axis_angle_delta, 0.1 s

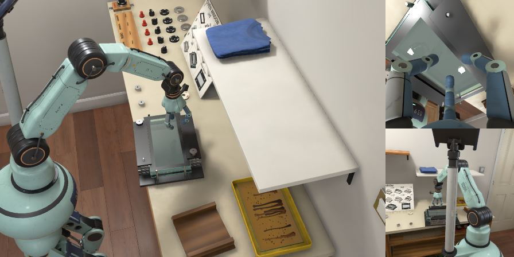R 512 151 128, 1 0 -100, 27 -96 1, 46, tips 0 -31 146, 27 15 146, -27 16 146. Base. Camera 318 -1151 1491, 14 67 -73, 97 -23 -3

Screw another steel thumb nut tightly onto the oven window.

position: -1.7 6.1 0.0; rotation: 0.02 0.04 1.00 12.0; gripper: 4.6; thumb: 0.0 0.0 0.0; index: 0.0 0.0 0.0; middle: 0.0 0.0 0.0
base: 0.0 0.0 0.0
